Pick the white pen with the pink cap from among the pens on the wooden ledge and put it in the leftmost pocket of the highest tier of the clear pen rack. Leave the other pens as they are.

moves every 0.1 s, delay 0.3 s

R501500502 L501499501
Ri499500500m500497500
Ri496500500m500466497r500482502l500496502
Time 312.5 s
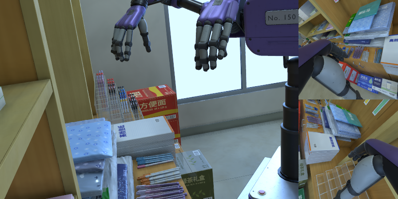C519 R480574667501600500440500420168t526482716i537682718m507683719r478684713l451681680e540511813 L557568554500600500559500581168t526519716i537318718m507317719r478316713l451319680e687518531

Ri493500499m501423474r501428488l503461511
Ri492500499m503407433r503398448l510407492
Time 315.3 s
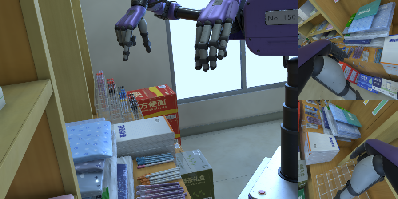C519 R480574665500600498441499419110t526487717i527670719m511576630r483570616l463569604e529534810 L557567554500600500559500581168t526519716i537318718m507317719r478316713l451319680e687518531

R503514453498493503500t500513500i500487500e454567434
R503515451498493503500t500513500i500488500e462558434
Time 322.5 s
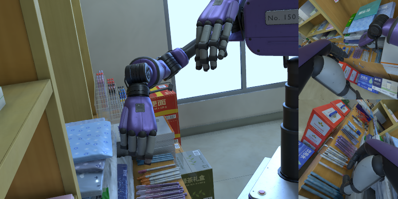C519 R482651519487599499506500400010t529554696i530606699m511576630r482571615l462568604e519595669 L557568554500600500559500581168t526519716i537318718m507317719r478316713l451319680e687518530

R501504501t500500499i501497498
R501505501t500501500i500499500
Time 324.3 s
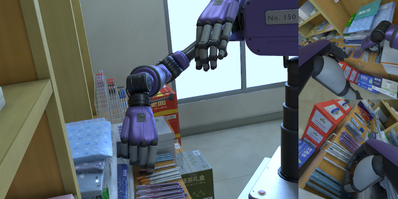C519 R482661520487599498506499400003t529560695i532603697m509576629r483570616l463568604e520600671 L557568554500600500559500581168t526519716i537318718m507317719r478316713l451319680e687518530

Rt500503500i499499501
Rt500505500i500497501
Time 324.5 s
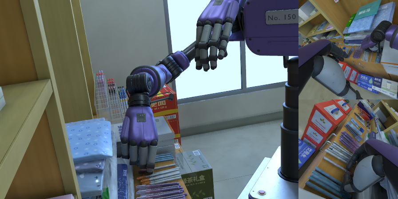C519 R481661520487599498506499400003t529560695i533603697m509576629r483570616l463568604e520601671 L557568554500600500559500581168t526519716i537318718m507317719r478316713l451319680e687518530

Ri501497501
Rt500504500i501496501m499501501
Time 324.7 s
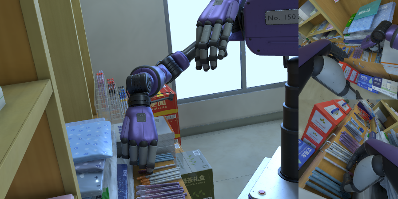C519 R482661520487599498506499400003t529560695i532603697m509576629r483570616l463568604e520601671 L557568554500600500559500581168t526519716i537318718m507317719r478316713l451319680e687518530

Rt500503500i501496501
Rt500503500i501496501
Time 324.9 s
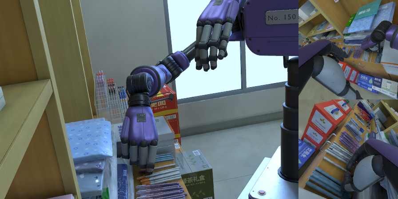C519 R481661521487599498506499400000t529564695i533599697m509575629r483570616l463568604e520601671 L557568554500600500559500581168t526519716i537318718m507317719r478316713l451319680e687518530

Rt500503500i501496500
Rt500504500i500496500
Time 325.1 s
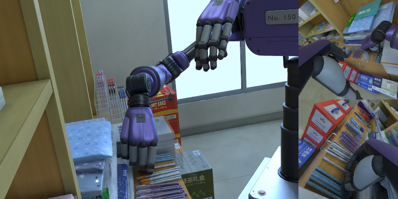C519 R481661521487599498506499400000t529566696i533597698m509576630r483570616l463568604e520601671 L557568554500600500559500581168t526519716i537318718m507317719r478316713l451319680e687518530

Rt500501499i499499499m501500500r500500499
Rt500503498i499497498m501500497r500500497l500500498
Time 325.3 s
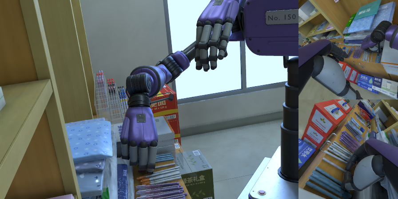C519 R482661520487599499506499400000t529567696i534595698m509576630r483570616l463568604e520601670 L557568554500600500559500581168t526519716i537318718m507317719r478316713l451319680e687518530

R501502502t501505498i500495498m501500495r500500495l500501496
R501498502t501506498i500494498m501499494r500500495l501501496
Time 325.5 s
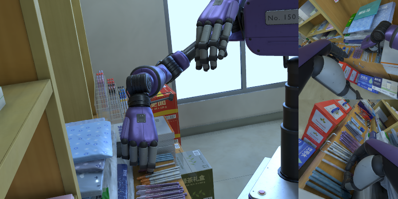C519 R482661520487599499506500400000t529567696i534595698m509576630r483570616l463568604e520601670 L557568554500600500559500581168t526519716i537318718m507317719r478316713l451319680e687518530

R501494502t501507497m501500494r500501495l501501496
R501489501i499493497m501500495r500501496l501501496
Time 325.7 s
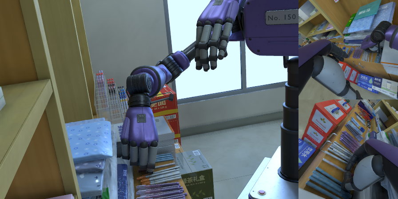C519 R482661520487599499506500400000t529567696i533595697m510576627r483570613l462569602e521601671 L557568554500600500559500581168t526519716i537318718m507317719r478316713l451319680e687518530

R501485501t502508497i500493497m501501496r500501496
R501480501t502509497i501492496m500501497r500501497l500501498
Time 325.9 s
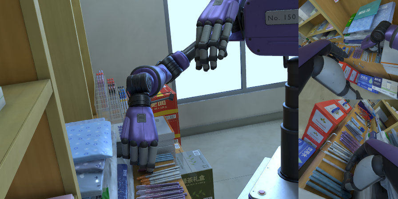C519 R482661521487599499506500400000t529567696i533595698m510576623r483571610l463570599e520600671 L557568554500600500559500581168t526519716i537318718m507317719r478316713l451319680e687518530

R502477501t503509496i502491495m500501497r499502497l500500498
R503473501t503510496m500500497r499502497l500500498
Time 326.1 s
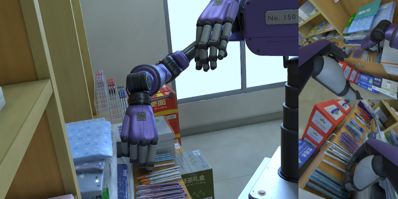C519 R482658521486599499506500400000t528567696i531595699m511576620r483571607l463570597e520600671 L557568554500600500559500581168t526519716i537318718m507317719r478316713l451319680e687518530

R503472501t502510496i501490495m500500497r499501497l501500498
R503473501i502489494r500501498l501501498
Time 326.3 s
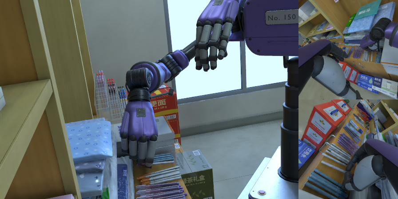C519 R482654521486599499506500400000t528567696i532595699m511577619r483572606l462571596e520599671 L557568554500600500559500581168t526519716i537318718m507317719r478316713l451319680e687518530

R503475501t502511495m500500498r500501498
R502484501
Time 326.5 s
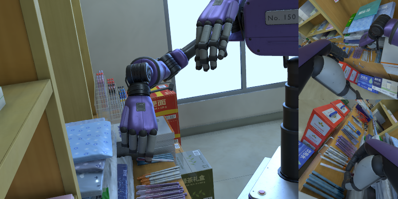C519 R482649521486599499506499400000t528567696i532595699m511577617r482573604l462571595e519597671 L557568554500600500559500581168t526519716i537318718m507317719r478316713l451319680e687518530

Rt502512494i502488493m500501498r500501498l501500499e505492486
hold
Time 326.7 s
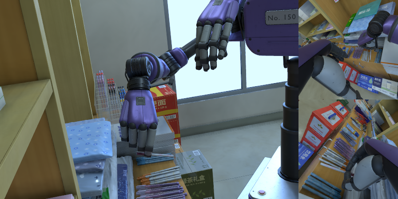C519 R483642521486599499506499400000t529567696i532595699m511577615r483573603l462572593e518594670 L557568554500600500559500581168t526519716i537318718m507317719r478316713l451319680e687518530

Rt502513495i502486493m500501497r500501497l500501498
Rt502512495i502487493l500501498
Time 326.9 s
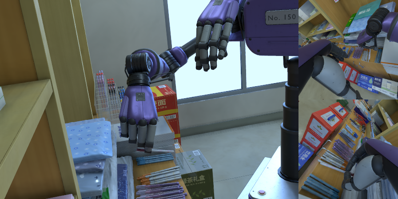C519 R483640521486599499506500400000t529568696i532595699m511577614r483574602l462572593e517593670 L557568554500600500559500581168t526519716i537318718m507317719r478316713l451319680e687518530

Rt501508497i501491495m500501497r499502497l500501497
R502498502t501507498i501492496
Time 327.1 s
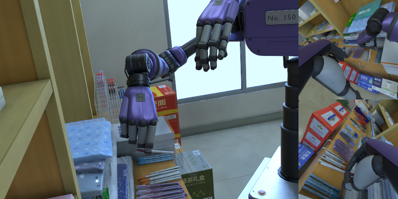C519 R483641521486599499506500400000t529568695i532595699m511578613r483574601l462572592e517592670 L557568554500600500559500581168t526519716i537318718m507317719r478316713l451319680e687518530

R502497502
Rm500500499
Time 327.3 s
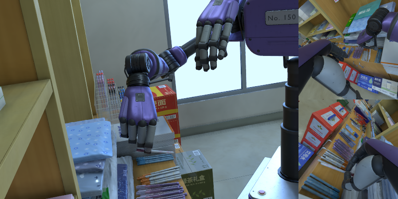C519 R483641521487599499506500400000t528568696i531595699m511579611r483575599l462573590e517592670 L557568554500600500559500581168t526519716i537318718m507317719r478316713l451319680e687518530

Rr500500499
hold
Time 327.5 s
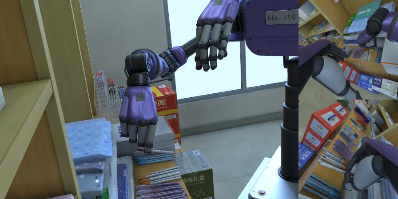C519 R483640521487599499506500400000t528568696i531595699m511579610r482576598l461573589e517592670 L557568554500600500559500581168t526519716i537318718m507317719r478316713l451319680e687518530

hold
R505484505500499504500
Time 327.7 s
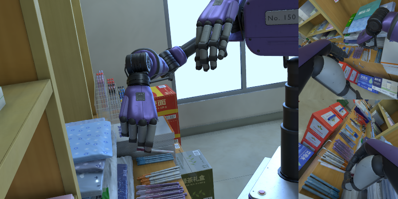C519 R483640521487599499506500400000t528567696i531595699m511579610r482575598l461573589e517592670 L557568554500600500559500581168t526519716i537318718m507317719r478316713l451319680e687518530

R509469510499498509500
R512456512499497512500t502509496i502491495
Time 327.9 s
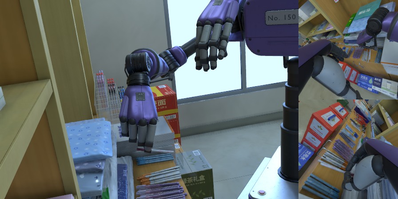C519 R483640521487599499506500400000t528567696i531595699m511579609r482575598l461573589e517592670 L557568554500600500559500581168t526519716i537318718m507317719r478316713l451319680e687518530

R512454514500496512500t501510495i502489494
R509454518500496512500t502512495i503488493
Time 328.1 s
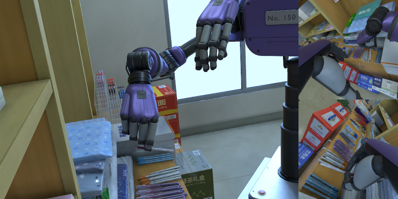C519 R484634523480598498507499400000t528567696i531595699m511579609r482575598l461573589e515592673 L557568553500600500559500581168t526519716i537318718m507317719r478316713l451319680e687518530

R506457524501496513500t502513494i503486492
R502461532501497513500t502515493i503485491e490486515
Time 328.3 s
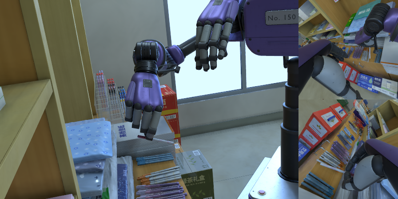C519 R486624526470595495510498400000t528567696i532595699m511579609r482575598l461573589e513590677 L557567554500600500559500580168t526519716i537318718m507317719r478316713l451319680e687518531

R498466538501498512500e489487521 L501498502
R493474543501499510500
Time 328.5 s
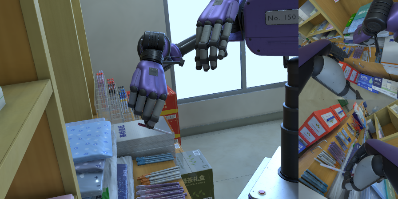C519 R487615531460591493512498401000t528567696i532595699m511579609r482575598l461573589e510588682 L557568553500600500559500581168t526519716i537318718m507317719r478316713l451319680e687518530

R490481546502499509500i503484491
R487485547502500509500
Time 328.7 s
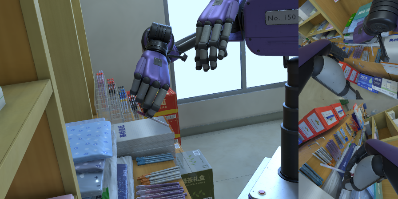C519 R486608536452587491514498401000t528567696i532595699m511579609r482575598l461573589e508586686 L557568554500600500559500580168t526519716i537318718m507317719r478316713l451319680e687518531

R485486546502501509500
R481488546502501509500
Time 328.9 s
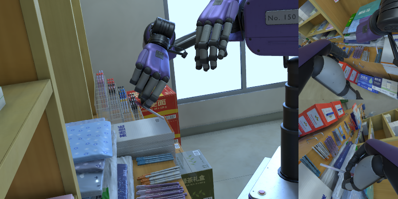C519 R483602548443581489515497401000t528567696i532595699m511579609r482575598l461573589e503585700 L557568554500600500559500580168t526519716i537318718m507317719r478316713l451319680e687518531

R478490546502501509500
R475494545502501508500
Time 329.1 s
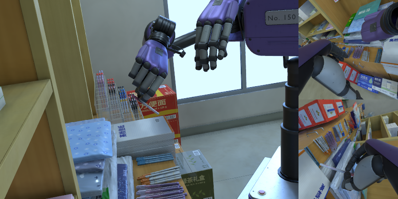C519 R480600555438578488515497401000t529567696i533594699m511579609r482575598l461573589e502585705 L557568554500600500559500580168t526519716i537318718m507317719r478316713l451319680e687518531

R473497544501501508500
R471498543501501508500e501495536
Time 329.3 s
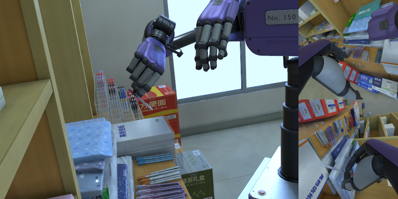C519 R474596567431571488515498401000t529567696i533594699m511579609r482575598l461573589e500583721 L557568554500600500559500580168t526519716i537318718m507317719r478316713l451319680e687518531

R470498543501501508500e502493537
R470498543500501508500e504493537
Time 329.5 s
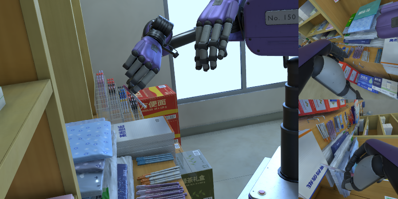C519 R470595574427568487516498401000t529567696i533594699m511579609r482575598l461573589e500583726 L557568554500600500559500580168t526519716i537318718m507317719r478316713l451319680e687518530

R470499543500501508500e506493537
R470499543500501508500e507491534
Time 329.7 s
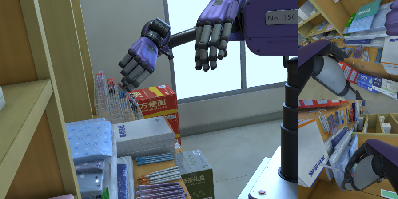C519 R461595585422561487516499401000t529567696i533594699m511579609r482575598l461573589e500580743 L557568554500600500559500580168t526519716i537318718m507317719r478316713l451319680e687518530

R471499543500501508500
R472501542500501506500
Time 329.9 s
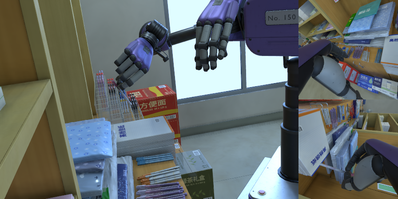C519 R456594592419557487516499401000t529567696i533594699m511579609r482575598l461573589e500579749 L557568554500600500559500580168t526519716i537318718m507317719r478316713l451319680e687518531

R470502542500501505500
R470504543
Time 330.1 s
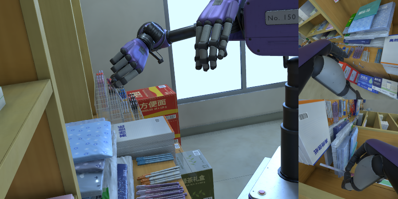C519 R447594603415551486515499401000t529567696i533594699m511579609r482575598l461573589e504573766 L557568554500600500559500580168t526519716i537318718m507317719r478316713l451319680e687518531

R470505543501501500500
R472504539501501498500
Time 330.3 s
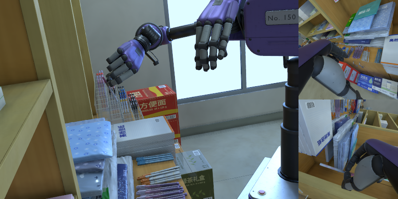C519 R440594611413547486515499401000t529567696i533594699m511579609r482575598l461573589e507569776 L557568554500600500559500580168t526519716i537318718m507317719r478316713l451319680e687518531

R476505534501501496500t501513494i502486492
R481505528501501496500t500511495i501488493
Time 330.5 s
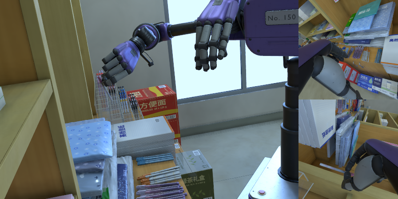C519 R435595618412546486515499401000t529567696i533594699m511579609r482575598l461573589e508566781 L557568554500600500559500580168t526519716i537318718m507317719r478316713l451319680e687518530

R487503521t500513494i501487492
R493501512t501514494i502485491
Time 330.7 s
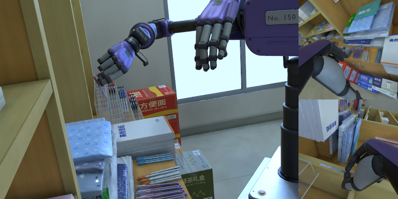C519 R429596626413548486515500401000t529567696i533594699m511579609r482575598l461573589e511560788 L557568554500600500559500580168t526519716i537318718m507317719r478316713l451319680e687518530

Rt502515494i503484491
Rt502514494i503485492
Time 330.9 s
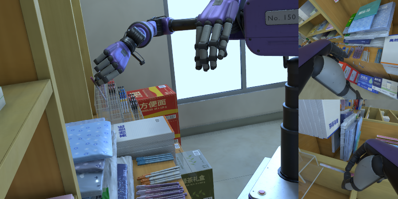C519 R424598632415550486516500401000t528567696i532595699m511579609r482575598l461573589e514555793 L557568554500600500559500581168t526519716i537318718m507317719r478316713l451319680e687518530

R501499501t501510496i502489494
Rt500507497i501492495
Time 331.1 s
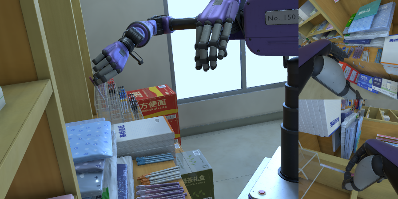C519 R423598633415551486516500401000t528567696i532595699m511579609r482575598l461573589e515555793 L557568554500600500559500581168t526519716i537318718m507317719r478316713l451319680e687518530

hold
R501500501
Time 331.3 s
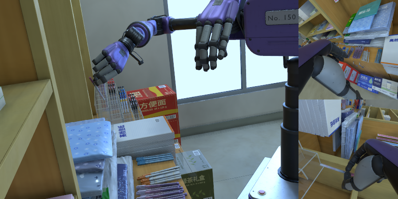C519 R423598633415551487515500401000t528567696i532595699m511579609r482575598l461573589e514555793 L557568554500600500559500581168t526519716i537318718m507317719r478316713l451319680e687518530

hold
R501500502
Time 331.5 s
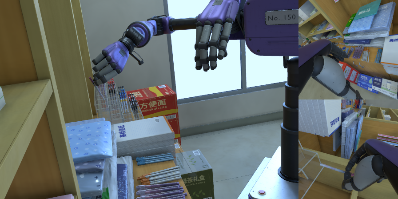C519 R423598633415551487515500401000t528567696i532594698m511579609r482575598l461573589e514555793 L557568554500600500559500581168t526519716i537318718m507317719r478316713l451319680e687518531

hold
hold
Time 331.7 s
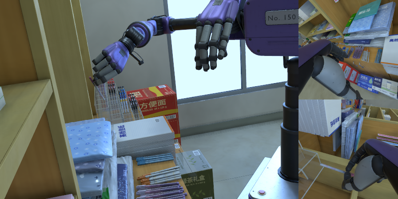C519 R423598633415551487515500401000t528567697i532594698m511579609r482575598l461573589e514555793 L557568554500600500559500581168t526519716i537318718m507317719r478316713l451319680e687518531

hold
hold
R501507501500500502500
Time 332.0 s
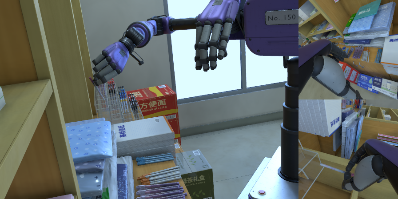C519 R424598633415551487515500401000t528567697i532594698m511579609r482575598l461573589e514555793 L557568554500600500559500581168t526519716i537318718m507317719r478316713l451319680e687518531

R501515500499500503500
R500522499499500504500t501509496
R500524499t501510495i502490495
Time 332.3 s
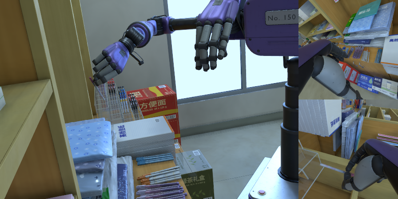C519 R423598633415551487515500401000t528567697i532594698m511579609r482575598l461573589e514555793 L557568554500600500559500581168t526519716i537318718m507317719r478316713l451319680e687518531

R501527500500499501500t501512495i502489494
R501528500t501513494i502488493
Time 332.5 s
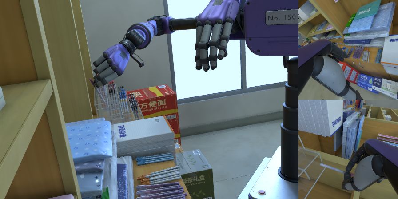C519 R423603632413548487514500401000t528567697i532594698m511579609r482575598l461573589e514556793 L557568554500600500559500581168t526519716i537318718m507317719r478316713l451319680e687518530

R501529500500500499500t502515494i503486493
R501528500501500498500t502516493i503485492
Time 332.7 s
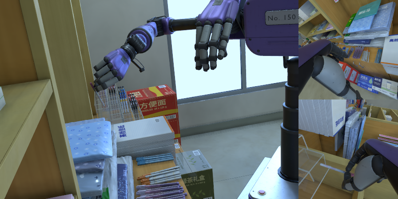C519 R423607632413547487514500401000t528567697i532594698m511579609r482575598l461573589e514557793 L557568554500600500559500581168t526519716i537318718m507317719r478316713l451319680e687518530

R501523501501500498500
R502519502
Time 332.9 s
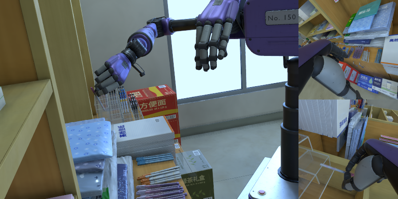C519 R423615631413547487515500401000t527567697i532594698m511579609r482575598l461573589e514559791 L557567554500600500559500581168t526519716i537318718m507317719r478316713l451319680e687518530

R502515501
R501511501500500499500t502514493i503486492
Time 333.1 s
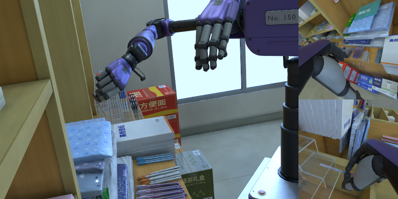C519 R423621631414549487515500401000t528567697i532594698m511579609r482575598l461573589e513561790 L557568554500600500559500581168t526519716i537318718m507317719r478316713l451319680e687518530

R501506501t502516493i503485492
Rt501514493i502486492
